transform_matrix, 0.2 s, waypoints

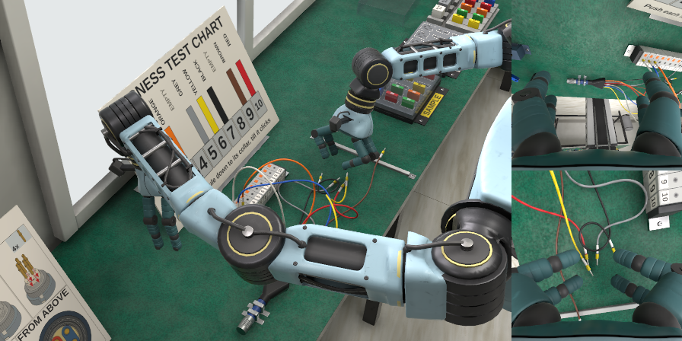R 432 -189 53, 5 39 -92, 99 -14 0, 34, tips 19 -25 109, 19 25 110, -19 25 110, -19 -25 110. L 560 182 172, -31 -14 -94, 21 -97 8, 112, tips 19 66 131, 19 -66 131, -19 -66 131, -19 66 131. Base. Camera 16 854 1121, 36 -61 -70, -85 -52 1
right matrix: 0.134 0.990 0.053 0.432 0.911 -0.144 0.386 -0.189 0.390 -0.004 -0.921 0.053; gripper: 0.034; thumb: 0.019 -0.025 0.109; index: 0.019 0.025 0.110; middle: -0.019 0.025 0.110; ring: -0.019 -0.025 0.110
left matrix: 0.929 0.208 -0.305 0.560 0.171 -0.975 -0.143 0.182 -0.327 0.080 -0.942 0.172; gripper: 0.112; thumb: 0.019 0.066 0.131; index: 0.019 -0.066 0.131; middle: -0.019 -0.066 0.131; ring: -0.019 0.066 0.131
base: 0.000 0.000 0.000

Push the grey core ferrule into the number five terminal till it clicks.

right matrix: 0.163 0.985 0.048 0.431 0.929 -0.170 0.330 -0.193 0.333 -0.009 -0.943 0.047; gripper: 0.014; thumb: 0.019 -0.013 0.109; index: 0.019 0.013 0.110; middle: -0.019 0.014 0.109; ring: -0.019 -0.013 0.110
left matrix: 0.929 0.208 -0.305 0.560 0.171 -0.975 -0.142 0.182 -0.327 0.080 -0.942 0.172
